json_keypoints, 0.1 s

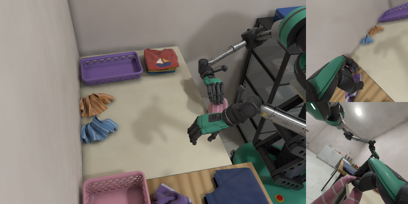R 428 -107 839, 0 78 -62, 1 62 78, 0, tips 15 33 125, 21 48 125, 3 48 126, -12 47 122, -28 49 110. L 625 178 976, 9 -3 -100, -93 35 -9, 36, tips 15 -22 124, 21 -72 125, 4 -72 125, -13 -73 122, -28 -75 109. Base. Camera 926 780 1772, -15 -70 -69, -98 20 0
{"right": {"points": [427.6, -201.5, 913.3, 428.0, -113.5, 831.1, 428.2, -101.1, 846.8], "thumb": [14.9, 33.3, 125.0], "index": [21.2, 47.9, 124.8], "middle": [3.5, 48.1, 125.7], "ring": [-12.4, 47.3, 121.9], "little": [-27.5, 49.4, 109.6]}, "left": {"points": [614.8, 182.1, 1095.5, 599.1, 187.7, 973.5, 651.0, 168.3, 978.6], "thumb": [14.9, -21.5, 124.4], "index": [20.9, -71.9, 125.3], "middle": [4.4, -72.4, 125.3], "ring": [-12.9, -73.0, 121.7], "little": [-27.7, -75.0, 109.4]}, "base": [0.0, 0.0, 0.000]}

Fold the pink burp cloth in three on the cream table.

{"right": {"points": [444.4, -201.5, 912.7, 445.0, -113.7, 830.3, 445.2, -101.2, 845.9], "thumb": [15.5, 47.4, 120.8], "index": [20.1, 41.6, 122.2], "middle": [4.1, 43.8, 123.5], "ring": [-12.4, 47.9, 121.8], "little": [-27.5, 49.3, 109.7]}, "left": {"points": [614.8, 182.2, 1095.6, 599.2, 187.6, 973.6, 650.7, 168.3, 978.6], "thumb": [14.9, -21.8, 124.5], "index": [21.1, -71.1, 125.3], "middle": [4.4, -72.9, 125.3], "ring": [-12.9, -73.7, 121.7], "little": [-27.6, -75.2, 109.4]}}
